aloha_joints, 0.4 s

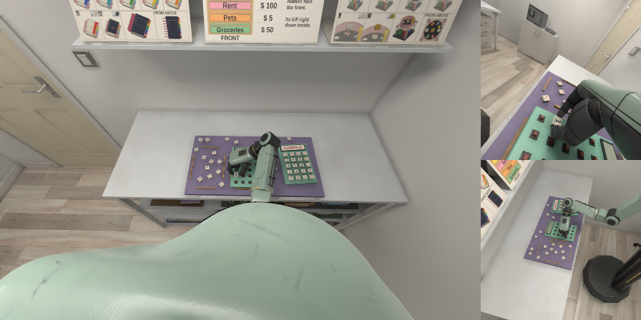R joints -6 20 74 42 -103 -87, 517 181 905, -15 5 -99, -20 98 8, 10, tips 19 36 149, 21 76 150, 8 54 76, -14 51 67. Torso joints 788. Base. Camera 96 22 1754, 50 16 -85, 31 -95 0
[-0.101, 0.349, 1.287, 0.734, -1.797, -1.514, 0.09, 0.019, 0.036, 0.149, 0.021, 0.076, 0.150, 0.008, 0.054, 0.076, -0.014, 0.051, 0.067, 0.788, 0.000, 0.000, 0.000]

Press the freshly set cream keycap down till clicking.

[-0.105, 0.346, 1.329, 0.740, -1.822, -1.484, 0.16, 0.019, 0.030, 0.149, 0.020, 0.082, 0.150, 0.008, 0.054, 0.080, -0.014, 0.050, 0.072, 0.788, 0.000, 0.000, 0.000]
